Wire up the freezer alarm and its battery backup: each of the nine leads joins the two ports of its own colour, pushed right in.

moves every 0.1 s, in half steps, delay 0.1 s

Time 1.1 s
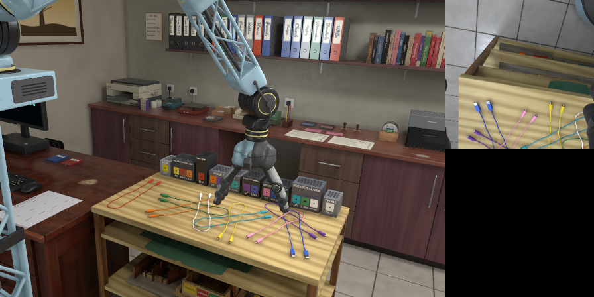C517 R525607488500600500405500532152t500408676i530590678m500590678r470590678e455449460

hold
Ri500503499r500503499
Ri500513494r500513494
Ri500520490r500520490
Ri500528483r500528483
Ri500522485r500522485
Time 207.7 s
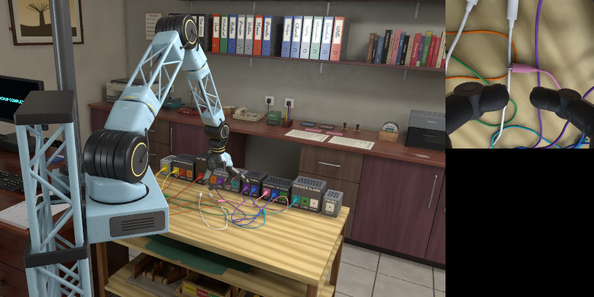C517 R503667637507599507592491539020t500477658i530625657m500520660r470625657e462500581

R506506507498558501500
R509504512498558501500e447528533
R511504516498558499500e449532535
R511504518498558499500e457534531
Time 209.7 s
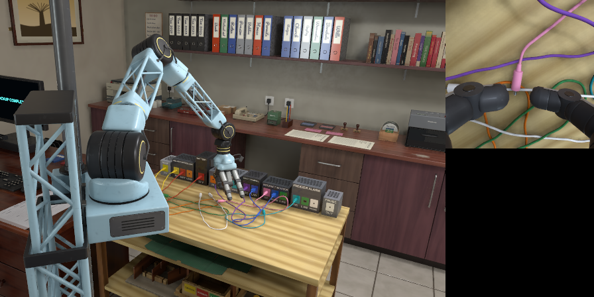C517 R508671640504600493544492410020t500477658i530625657m500520660r470625657e438520599

R499544496500502500500
R499546498
R499544498
R499536498500500500500
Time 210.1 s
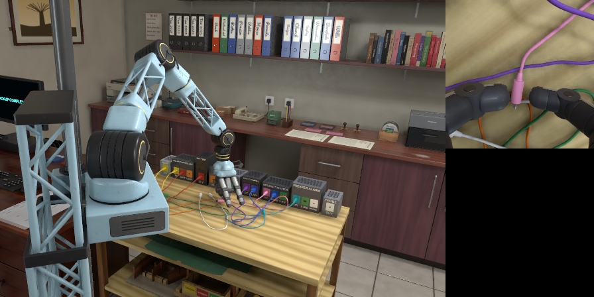C517 R508681640504600492543491410018t500478657i530625657m500519660r470625657e440525601

R499526498m500501500
R500516500
R502508501
R506502500
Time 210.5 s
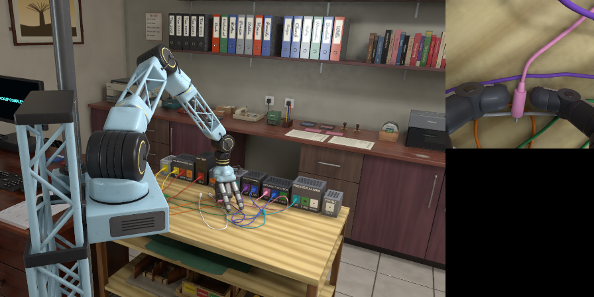C517 R507685639504600492543491410019t500478658i530625657m500520660r470625657e441528603

R516500504e503510503
R522500506
R516502504
R506502500
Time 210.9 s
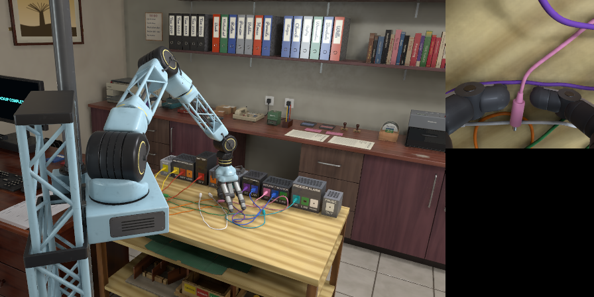C517 R511685640504600492543491410019t500478658i530625657m500520660r470625657e442530603

Rt500500501
R498502501
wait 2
R500500500t500499501
R500496500t500501501m500498500
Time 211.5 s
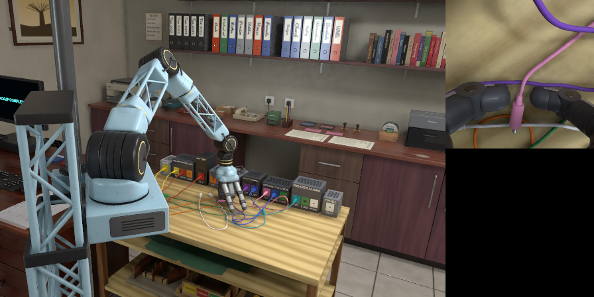C517 R511685641504600492543492410018t500479658i530625657m500520660r470625657e442530603

Rt500504500m500495500
Rt500505500
R499500498t500505500m500495500
Rt500504500m500495500
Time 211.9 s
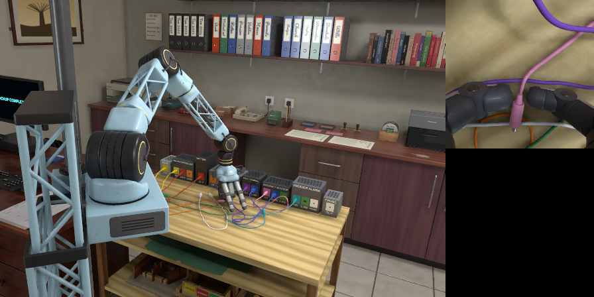C517 R511685641504600492543491410010t500482658i530625657m500515660r470625657e442530603

Rt500504500m500495500
Rt500504500m500495500
R500500500t500504499m500495500
Rt500505499m500495500
